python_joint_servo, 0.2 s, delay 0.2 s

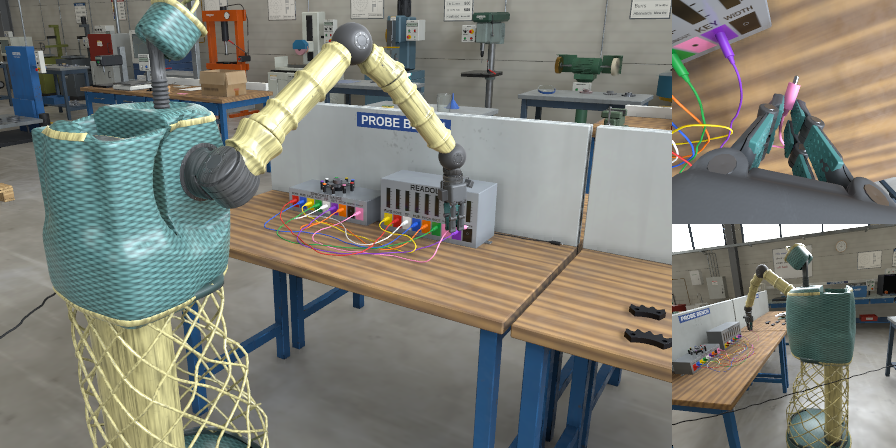R joints 131 8 -22 93 18 -35 -2, 775 -499 119, 7 -4 -100, -55 -84 0, 13. Torso joints 701. Base. Camera -949 -1403 774, 74 60 -32, 63 -78 -2
arm.servo_j([2.285, 0.141, -0.383, 1.630, 0.318, -0.607, -0.028])
arm.gripper.move(0.013)
torso.move(0.701)
base.move(0.000, 0.000, 0.000)

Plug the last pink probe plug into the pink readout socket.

arm.servo_j([2.278, 0.149, -0.282, 1.599, 0.220, -0.604, -0.205])
arm.gripper.move(0.007)
